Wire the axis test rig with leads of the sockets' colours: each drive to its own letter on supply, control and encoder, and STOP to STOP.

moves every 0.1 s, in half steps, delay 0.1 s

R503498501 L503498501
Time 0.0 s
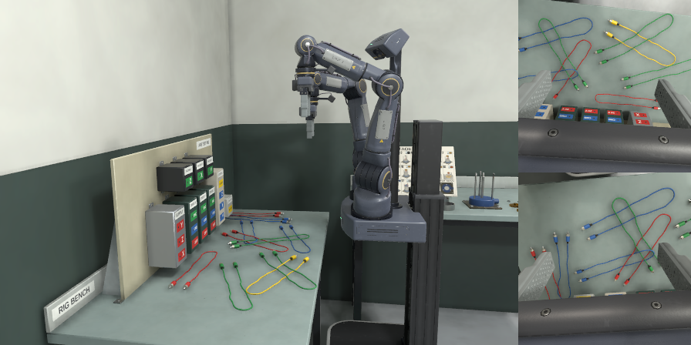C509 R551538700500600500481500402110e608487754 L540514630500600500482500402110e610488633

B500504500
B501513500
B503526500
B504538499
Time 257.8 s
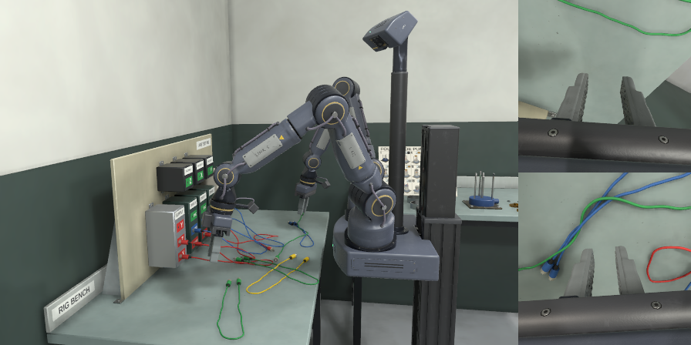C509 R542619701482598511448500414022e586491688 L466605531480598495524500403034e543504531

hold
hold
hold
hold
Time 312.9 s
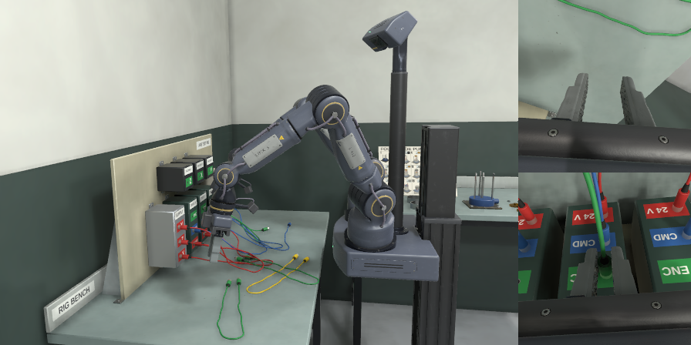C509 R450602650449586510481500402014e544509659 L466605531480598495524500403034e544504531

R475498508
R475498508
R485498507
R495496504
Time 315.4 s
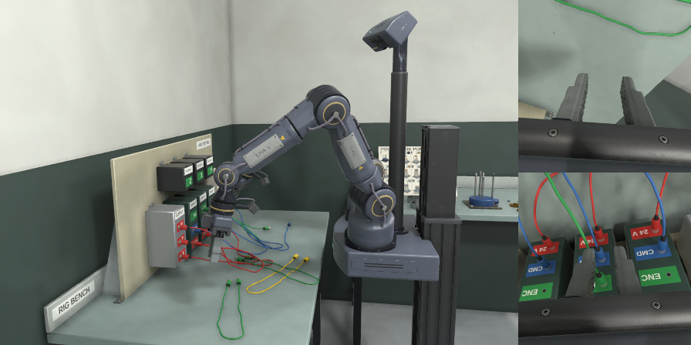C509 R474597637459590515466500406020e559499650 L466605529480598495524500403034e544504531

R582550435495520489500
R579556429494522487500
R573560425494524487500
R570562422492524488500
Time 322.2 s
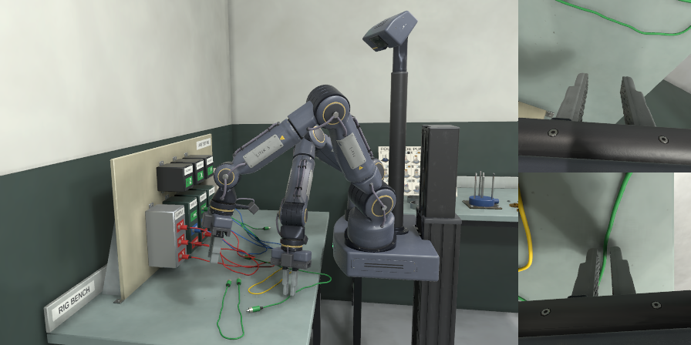C509 R519640550492598481592500461019e541533619 L466605529480598495524500403034e544504531

hold
hold
R504478505
R505450511
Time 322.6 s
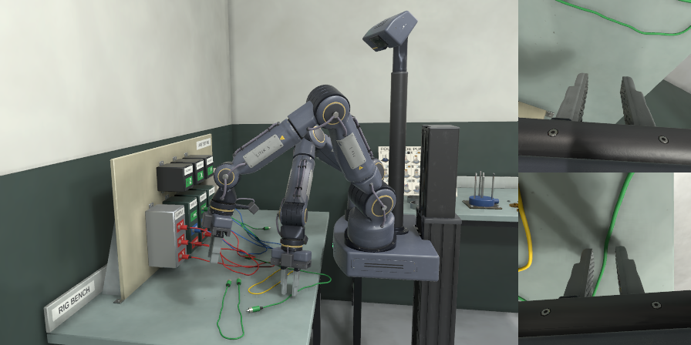C509 R519640550492598481592500461023e541533619 L466605529480598495524500403034e544504531

R507428517
R510418518
R509424516
R506440513
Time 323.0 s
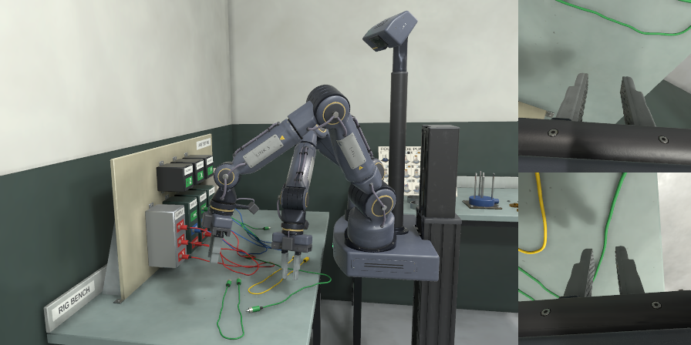C509 R520627553492598481592500461023e544523625 L466605529480598495524500403034e544504531

R505464509
hold
R503498501
hold
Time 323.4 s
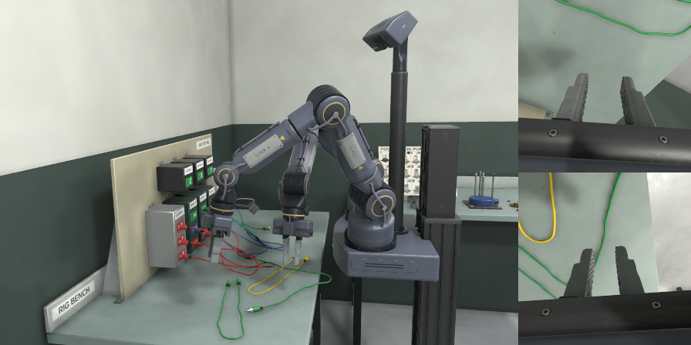C509 R520618555492598481592500461023e545518629 L466605529480598495524500403034e544504531

R501498504498500501512
R496496522498506501500 L503500510498514501500
R488494550501514502500 L503502522499530503500
R479492580500522500500 L504506534499550504500
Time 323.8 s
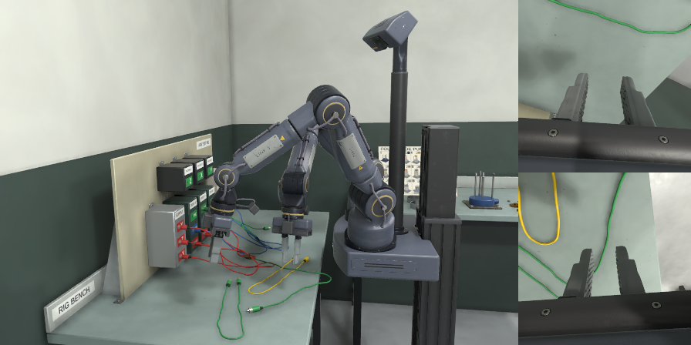C509 R520618558491598481591500458031e545517630 L466605530479598496517500401034e544504531

R473490603500530500500 L505508542500566506500
R471490616500534500500 L505510549500576506500
R470490620500534500500 L505510551502578506500
R469490621500536500500 L507512550504580505500
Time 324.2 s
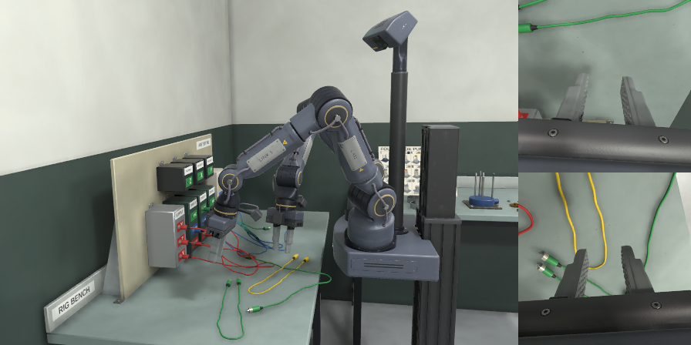C509 R513616583487598483577499436035e548507646 L467608541476597510460500408034e545506526

R470490620502536499500 L509512550504580505500
R471490622502536499500 L509510550504580507500
R471490622500536500500 L510510551504580505500
R471488622500536500500 L510514551506580505500
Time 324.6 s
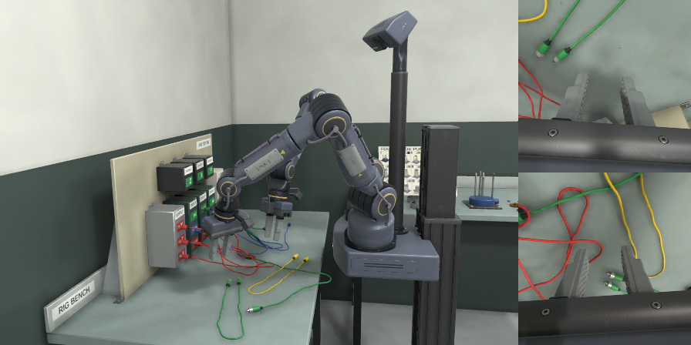C509 R506614609483598487557499418035e552502660 L469611552484595526415500447034e542512520

R475490621502534499500 L512516551507578502500e468550470
R479490622502536499500 L514532550505572503500
R482490623501538502500 L511552549505564503500
R488488621501536502500 L509562543504546501500
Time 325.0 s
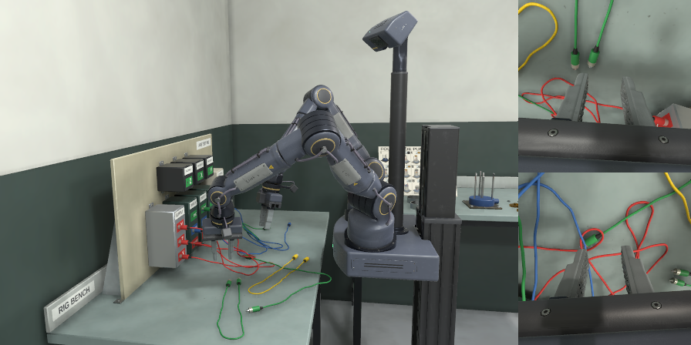C509 R500612636480598493532500405035e558499672 L471618562499594535400500498034e533523515

R493488624502536499500 L508562533502528499500
R497488625502538499500 L506540519500512500500
R499490626500538500500
R505490624500538500500
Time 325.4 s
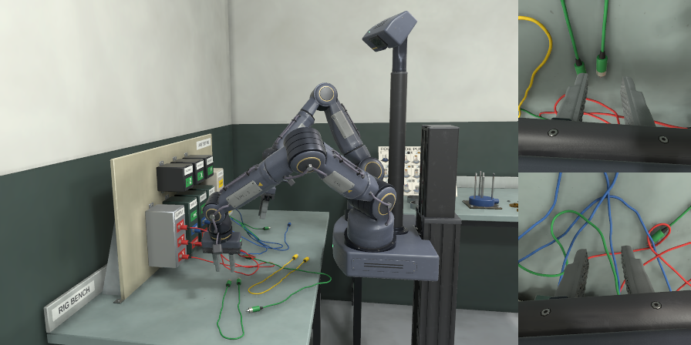C509 R499610659479598498508500400035e563497679 L472627567504593536401500511034e528530516

R509488623500538500500 L503498501
R512488624502540499500
R512488626502540499500
R512488626501540502500
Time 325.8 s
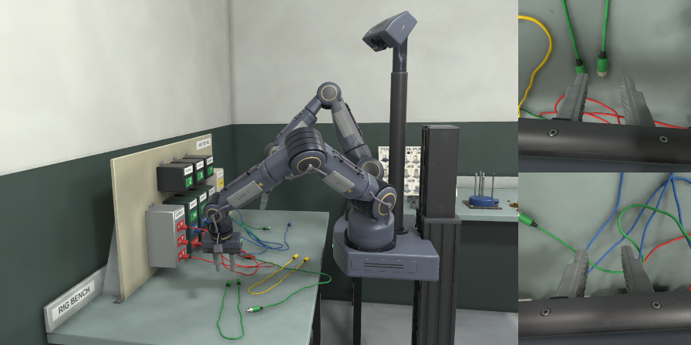C509 R501607689480598505476500403035e570496689 L472627567504593536401500511034e528530516

R512488626501540502500
R512490620502538499500
R511490610502534499500
R510492591500528500500
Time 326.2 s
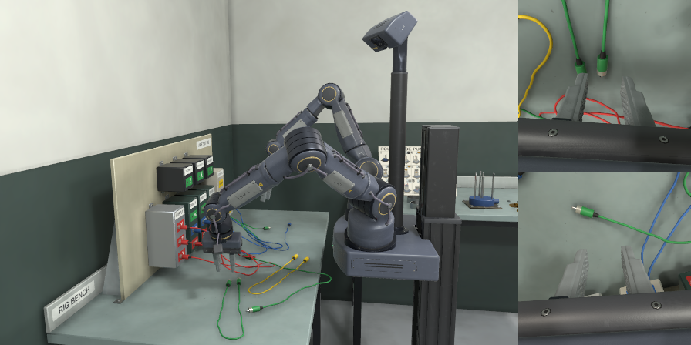C509 R503606712482598510452500412035e572497693 L472627567504593536401500511034e528529516

R508494565500520500500
R505496536500512500500
R504498513
R503498501
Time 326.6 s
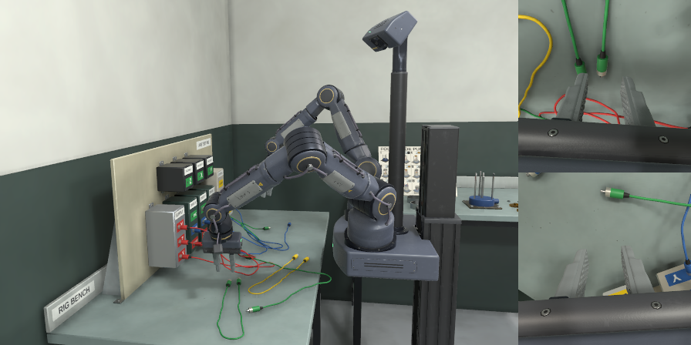C509 R504605724483598512441500419035e572498697 L472627567504593536401500511034e528529516

hold
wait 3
R501500497
L501498497
hold
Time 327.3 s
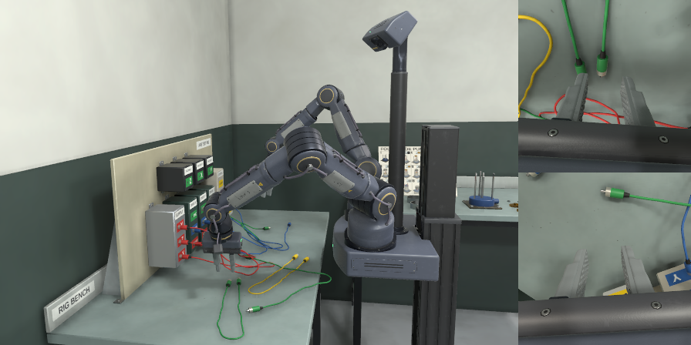C509 R504605724483598512441500419035e572498696 L472627567504593536401500511034e528529516

hold
hold
L503522510500502500493
L503542516
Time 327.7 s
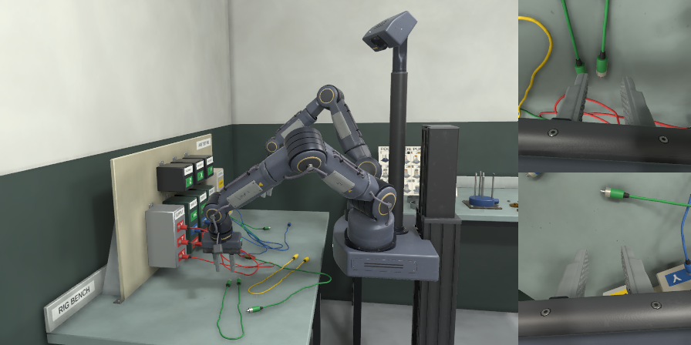C509 R504605724483598512441500419035e572498696 L472629567504593536401500511034e527531516

L503548518
L503544516
L505540515
L504532513
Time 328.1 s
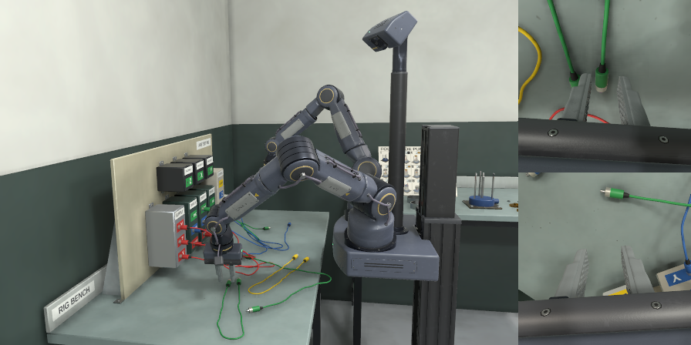C509 R504605724483598512441500419035e572498696 L472639571505593536401500512027e522536517

L502518508
hold
L502498499
L502498499501500502473
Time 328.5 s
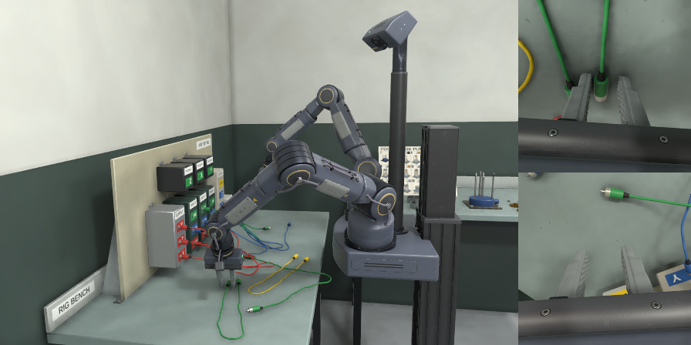C509 R504605724483598512441500419035e572498696 L472641572504593536401500512027e521538517

L502498499
hold
hold
hold
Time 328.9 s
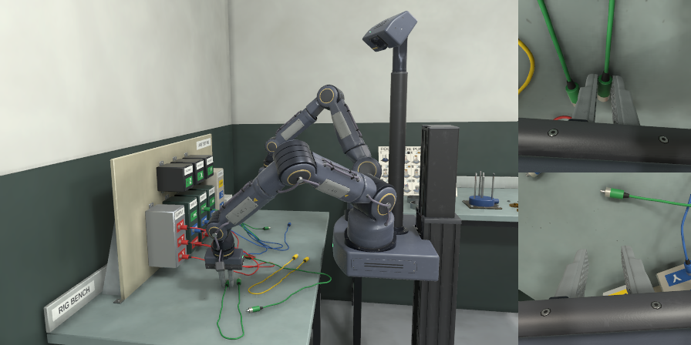C509 R504605724483598512441500419035e572498696 L472641572504593536401500512014e521537517

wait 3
L499462503500484500500
L497422503500468500500
L492392507500454500500
L487380512500442500500
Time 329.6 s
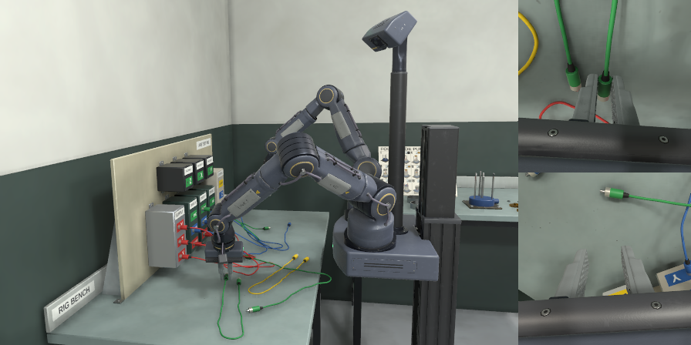C509 R504605724483598512441500419035e572498696 L471631572498593536400499496014e528526519

L489376526500434500500
L500386542502430499500
L517414568502430499500
L530446591499434498500e529442573
